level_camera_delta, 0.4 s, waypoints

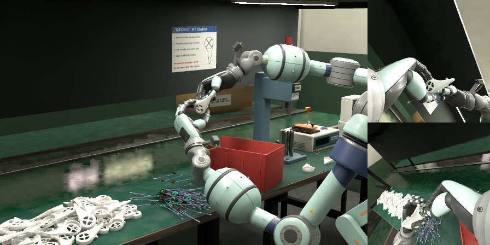R 60 262 1576, -33 58 -74, -80 24 55, 0, tips 15 40 124, 17 53 124, 7 45 63, -10 42 57. L 45 275 1551, 42 -38 82, 86 46 -23, 33, tips 15 -19 124, 24 -68 126, 5 -67 126, -10 -43 56. Camera 539, 0 20 98, 100 0 0

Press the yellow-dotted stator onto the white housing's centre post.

R498502496500500500500t500505498i501496499m500500500r500500500 L500500500500500500485t502483497i499509498m501508497r500500500
